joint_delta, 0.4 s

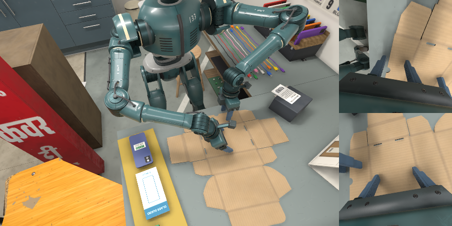R joints 77 21 -90 79 -84 51 -30, 530 37 18, 9 57 -81, 99 -16 0, 89. L joints 102 32 -116 113 -95 66 -19, 414 108 22, 11 -2 -99, 98 -17 11, 50. Torso joints 319. Base. Camera 801 -260 724, -57 15 -81, 34 94 -7

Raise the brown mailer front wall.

R494494496491498499494501 L486497496495486493503500 B500500500
